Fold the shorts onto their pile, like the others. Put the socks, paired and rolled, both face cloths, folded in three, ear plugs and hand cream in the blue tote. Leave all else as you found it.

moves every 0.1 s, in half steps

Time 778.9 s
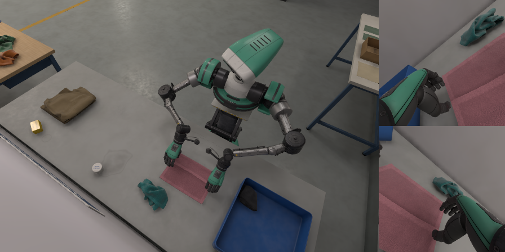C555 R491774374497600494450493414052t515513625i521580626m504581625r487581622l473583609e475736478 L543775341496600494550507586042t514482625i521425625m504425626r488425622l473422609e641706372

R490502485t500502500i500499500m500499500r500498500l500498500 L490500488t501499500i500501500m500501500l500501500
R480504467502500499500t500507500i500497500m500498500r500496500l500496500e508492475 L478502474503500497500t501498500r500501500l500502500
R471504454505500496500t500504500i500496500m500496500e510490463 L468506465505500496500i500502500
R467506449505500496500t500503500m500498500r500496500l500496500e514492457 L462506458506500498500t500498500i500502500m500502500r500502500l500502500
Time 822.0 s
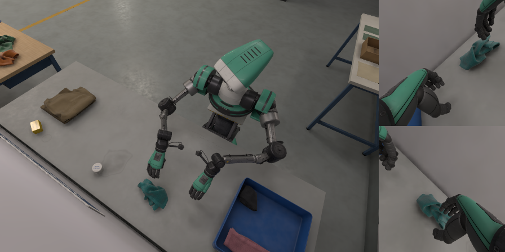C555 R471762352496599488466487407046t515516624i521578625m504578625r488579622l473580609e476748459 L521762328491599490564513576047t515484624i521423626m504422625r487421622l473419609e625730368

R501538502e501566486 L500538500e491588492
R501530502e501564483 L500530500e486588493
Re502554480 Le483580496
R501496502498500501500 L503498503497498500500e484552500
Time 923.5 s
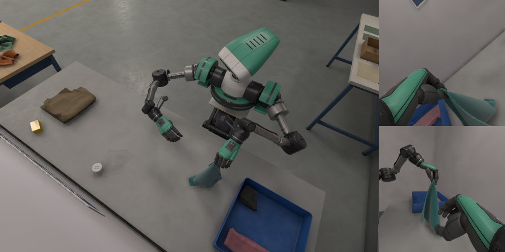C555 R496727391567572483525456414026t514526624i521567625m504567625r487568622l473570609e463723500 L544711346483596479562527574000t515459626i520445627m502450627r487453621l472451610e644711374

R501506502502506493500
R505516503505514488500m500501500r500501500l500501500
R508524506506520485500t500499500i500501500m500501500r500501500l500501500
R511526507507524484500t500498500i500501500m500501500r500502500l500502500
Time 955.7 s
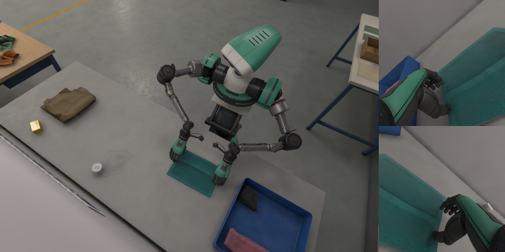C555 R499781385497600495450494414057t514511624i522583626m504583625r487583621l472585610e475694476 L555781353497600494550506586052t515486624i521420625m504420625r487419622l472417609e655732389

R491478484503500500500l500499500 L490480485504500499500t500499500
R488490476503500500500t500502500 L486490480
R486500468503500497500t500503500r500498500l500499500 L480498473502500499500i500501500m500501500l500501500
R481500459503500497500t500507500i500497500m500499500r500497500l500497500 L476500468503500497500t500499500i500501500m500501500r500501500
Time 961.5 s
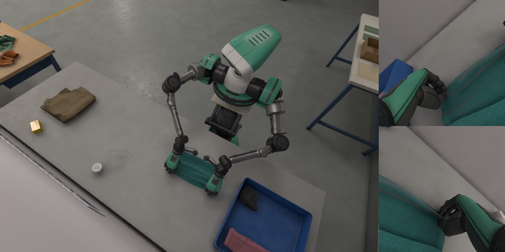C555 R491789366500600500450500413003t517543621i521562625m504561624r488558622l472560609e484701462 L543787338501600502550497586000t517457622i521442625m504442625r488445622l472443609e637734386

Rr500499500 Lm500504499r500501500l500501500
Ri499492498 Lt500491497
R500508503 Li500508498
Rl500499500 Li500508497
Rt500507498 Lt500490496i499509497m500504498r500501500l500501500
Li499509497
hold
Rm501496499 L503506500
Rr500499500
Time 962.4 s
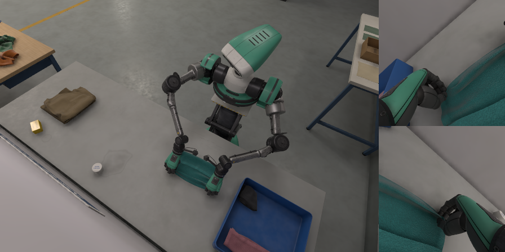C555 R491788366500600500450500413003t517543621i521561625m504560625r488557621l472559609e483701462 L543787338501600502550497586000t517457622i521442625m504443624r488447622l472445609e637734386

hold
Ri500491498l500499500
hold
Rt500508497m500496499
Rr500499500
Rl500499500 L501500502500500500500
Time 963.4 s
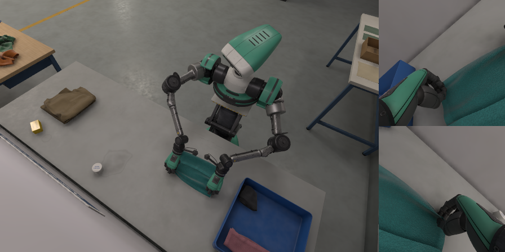C555 R491788366500600500450500413002t517543622i521561625m504559625r488555621l472557609e483701462 L544784338500600500550500586000t516454621i521445624m505446623r488447622l472445609e638733386

Rt500509497i499491497 Lt500504501i500501500m500498501r500497500l500497500
L497496497t499513503i500494501m500493502r500493499l500492500
Lt499510503i500496501m500496502r500494500l500494500
Rm500496498r500499500 L499496498t500512502i500492501m500492501r500491500l500493500
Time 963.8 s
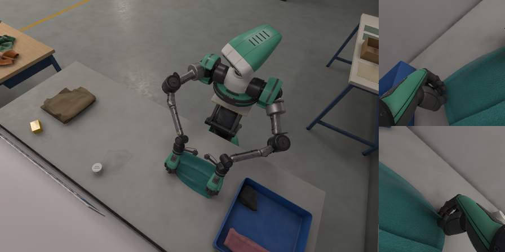C555 R491788366500600500450500413002t516543622i520561625m504559625r488555621l472557609e483701462 L543783338500600500550500586009t515465624i521441625m504440625r488441622l472438609e638733386

L499498498t500503501i500498500m500499500r500498500l500498500
L497498497t500507501i500494500m500494500r500494500l500494500
Lt500507500i500493500m500494500r500493500l500493500
Li500494500
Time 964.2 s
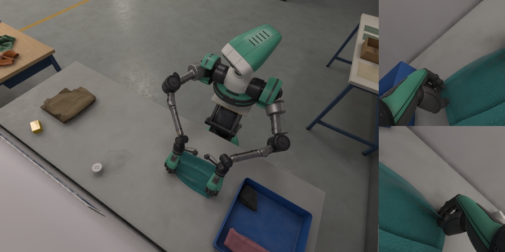C555 R491788366500600500450500413002t516543622i520561625m504559625r488554621l472557609e483701462 L543783338500600500550500586025t515473625i521433626m504433625r488432622l473431609e637733386

Lr500497500
hold
hold
L499500498t500504500i500497500m500497500r500497500l500496500
hold
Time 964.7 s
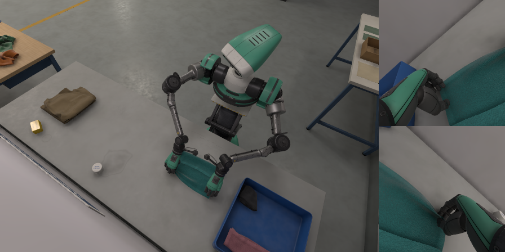C555 R491788366500600500450500413002t516543622i520561625m504559625r488554621l472557609e483701462 L543783337500600500550500586032t515476624i521430625m504430625r487429622l473427609e637733386

Lt500503500m500497500
Lt500501500m500499500
Lt500503500i500496500m500496500r500497500l500497500
hold
L499500498
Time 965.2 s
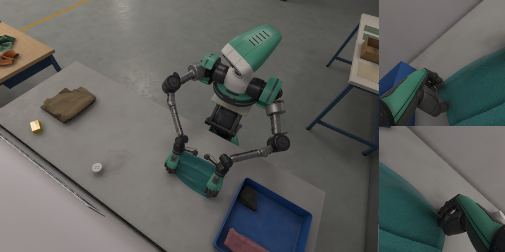C555 R491788366500600500450500413002t516543622i520561625m504559625r488554621l472557609e483701462 L543783337500600500550500586039t515480624i521426625m504426625r487426622l473423609e637733386

Lr500499500
hold
hold
L496502495498500501500i500501500m500501500
L491506489t500499500l500501500
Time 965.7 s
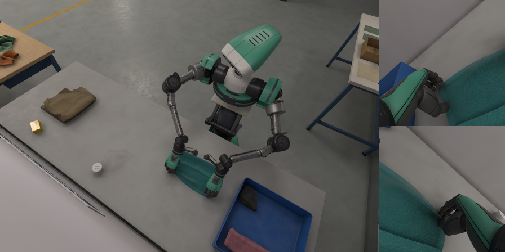C555 R491788366500600500450500413002t516543622i520561625m504559625r488554621l472557609e483701462 L542783337500600499550501586041t515481624i521425625m504425625r487425622l473423609e637733386

L490508485
L489506483498500501500r500501500
L490508488
L492510491
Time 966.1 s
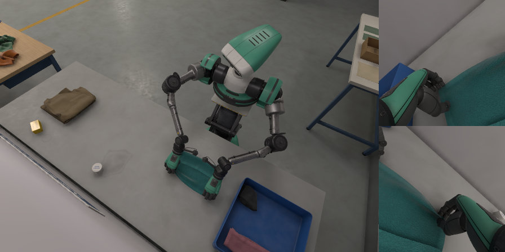C555 R491788366500600500450500413002t516543622i520561625m504559625r488554621l472557609e483701462 L540785334499600499550501586039t515480624i521426625m504426625r487426622l473424609e634733386

L496510495
L499508498
L500508500
L499510498
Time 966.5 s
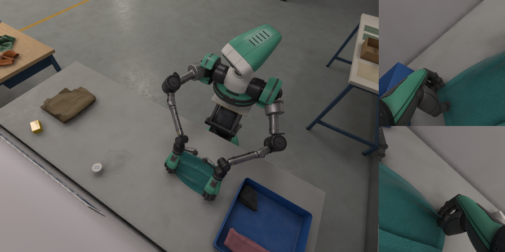C555 R491788366500600500450500413002t516543622i520561625m504559625r488554621l472557609e483701462 L540786333499600499550501586039t515480624i521426625m504426625r487426622l473424609e633734386

L499510498
L500508500
L500510500
Ri500490497
L500510500i500501500
Lt501500501
hold
Lt502500501
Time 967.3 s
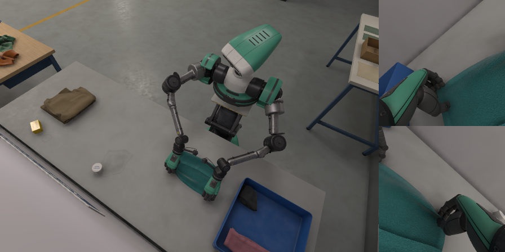C555 R491788367500600500450500413002t516543622i521561625m504559625r488554621l472557609e483701462 L540787333499600499550502586039t514480625i521426625m504426625r487426622l473424609e633734386

Lt501498500i500502500m500502500r500502500l500502500
Lt501494499i500503500r500506500l500507500
L501510502t502489498i500506499m500503499r500506500
R498510501504500499500 L503510503t502483496i500508498m500504499r500505500
L504510502498500501500t502484496i500508498m500505499l500502500
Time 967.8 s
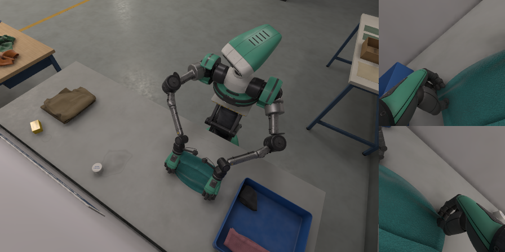C555 R491788366500600500450500413002t516543622i521561625m504559625r488554621l472557609e484701462 L540787334499600499550502586024t515470623i521432624m504429624r487432622l473430609e633735386

R500510503 L504508505i500506499r500502500l500502500
L504506505t500494499i500505500m500503500r500503500l500503500
L504506505m500503500r500503500l500503500
L505506506t500496499i500504499m500503500r500503500l500503500
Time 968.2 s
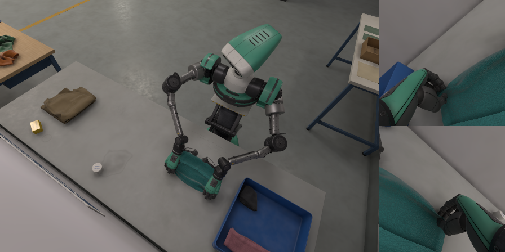C555 R491788366501600501450501413002t516543622i521561625m504559625r488554621l472557609e484701462 L540787335498600498550503586009t516460621i521438624m504434624r487435622l473433609e635735386

L505506506t500496499i500505499m500504500r500503500l500503500e507496499
L505506506499500498500t500496499r500503500l500503500e507496499
L505506506i499504499m500503500
L504506507t500496499i499504499r500502500l500502500
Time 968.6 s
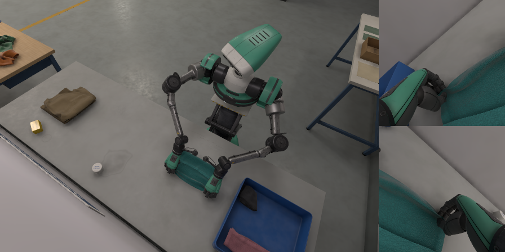C555 R491788366501600501450501413002t516543622i521561625m504559625r488554621l472557609e484701462 L541787336498600497550504586005t516458620i521440624m504437624r487439622l473437609e636734386

L504506507i500505499m500502500r500502500l500502500
L505506506t500496499i500505499m500502500
L505506506500500500500t500495499m500503500r500502500l500502500
L505506506i500506499
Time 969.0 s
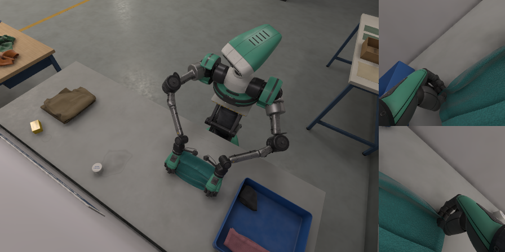C555 R491788366501600501450501413002t516543622i521561625m504559625r488554621l472557609e484701462 L542787337498600496550504586003t516458621i521440624m504439624r487441622l473439609e637735387

L504506505
L503506503t500494498i500507498m500503499r500502500l500502500
L503506503i499507498
Lt500493498r500502500l500502500
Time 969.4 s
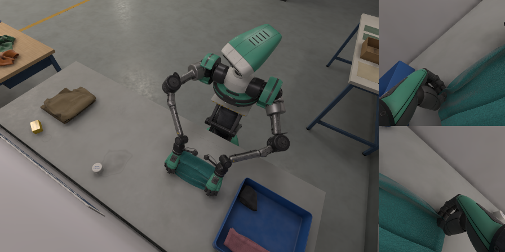C555 R491788366501600501450501413002t516543622i521561625m504559625r488554621l472557609e484701462 L542787338498600496551505586002t516457621i521441625m504440624r487443622l473441609e638735387

hold
Li500508498
Lm500503500r500501500
L503508500t501493497l500501500
Lt501492497i500509497r500501500
Lm500503499r500501500l500501500
Ll500501500
Lt500491497
hold
Lm500503499
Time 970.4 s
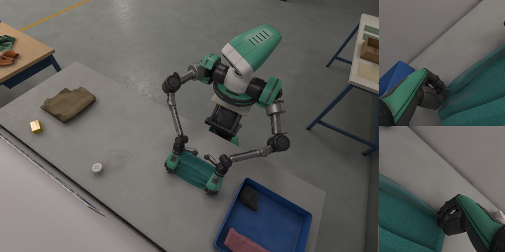C555 R491788366501600501450501413002t516543622i521561625m504559625r488554621l472557609e484701462 L543787338498600496551505586001t516457622i521441625m504442624r487446622l473444609e638735387

Lr500501500
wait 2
R500506503500500500500 L501504502500498500500
R501502504498500501500 L501500502
R500496506497500503500 L501494502500500500500
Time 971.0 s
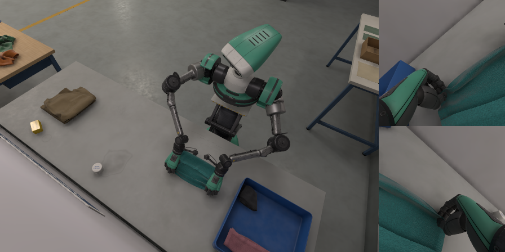C555 R491788367500600499450499413002t516543622i521561626m504559625r488554621l472557609e483701462 L543787338498600496550505587001t516457622i521441625m504442625r488446622l473444609e639735387

R500490506495500504500 L503488500498500501500i499510497
R500486506493502504500l500499500 L504484502497500503500m500503499l500501500
R502482506491500505500 L503482503494500502500m500503499
R502482506491500505500e495484510 L503482503494500502500t501490497
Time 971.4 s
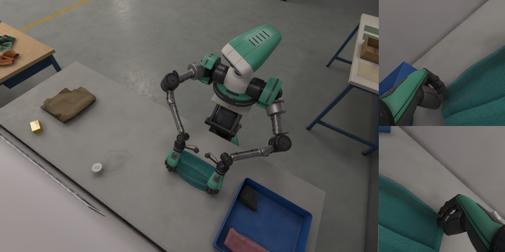C555 R491785368497600494450493414001t516543622i521561626m504558625r488554621l472556609e482700465 L543784338496600493550508586000t516457622i521441626m504443624r488446622l473444609e640734387

R502482506491500505500 L502482506495500504500m500503499r500501500
R505482509490500506500 L505482509491500505500t501490496
R507482515488500507500 L507480512490500506500t501490496i500511496m500504499r500501500l500501500
R510480521485500510500 L510478518486500509500
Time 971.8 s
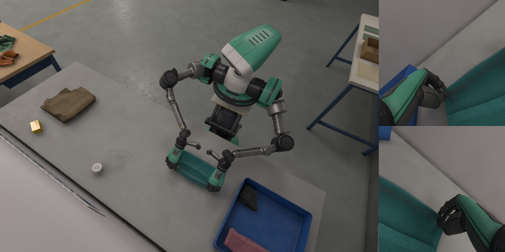C555 R492781370492599485451483415001t516543622i521561626m504558625r488554621l472556609e480697468 L544779340492599486549516586000t516456622i521440626m504443625r488447622l473445609e644734387

R513478525483500511500 L512478524484500509500
R515480527482500510500m500496499 L513480525482500510500r500501500
R515482524484500509500 L514480522484500509500
R512488521488500507500t500509497 L511486519486500509500
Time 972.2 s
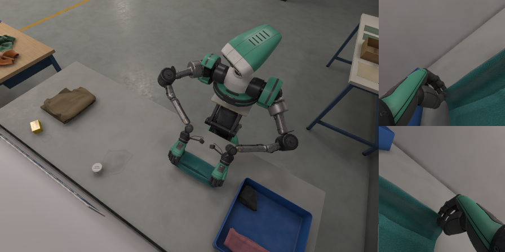C555 R495776375485595473452469418001t516543622i521561626m504558625r488554621l472556609e476697473 L547775345485595474548530583000t516456622i521441626m504443625r488448622l473446609e651735389

R509490516491500505500 L507490515490500506500e518496503
R505496509 L504496507
R503498503498500501500t500509496i500489496m501495498r500499500
Rl500499500 L500500500
